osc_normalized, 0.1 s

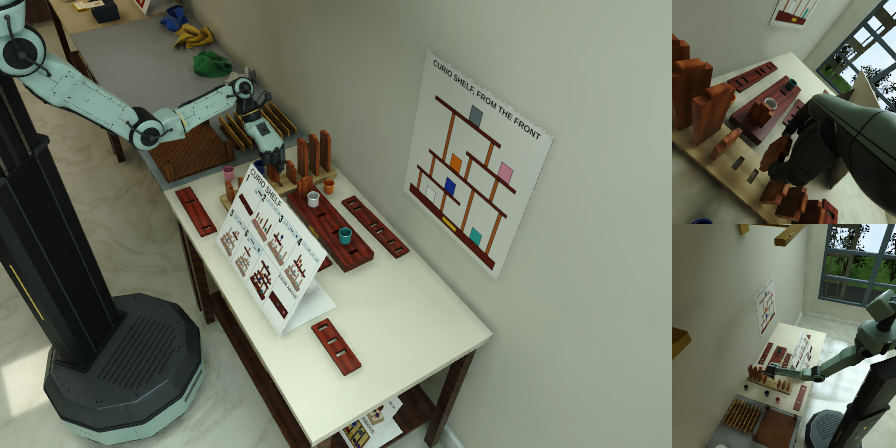R 471 458 927, 0 0 -100, 86 -52 0, 32, tips 19 21 148, 20 90 150, 8 54 76, -14 51 67. Base. Camera 1058 -843 2111, -18 67 -72, 95 30 4

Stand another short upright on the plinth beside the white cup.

[0.062, -0.023, 0.045, 0.001, 0.003, 0.119, 0.71, 0.000, 0.000, 0.000, 0.000, 0.000, 0.000, 0.000, 0.000, 0.000, 0.000, 0.000, 0.000, 0.000, 0.000, 0.000]
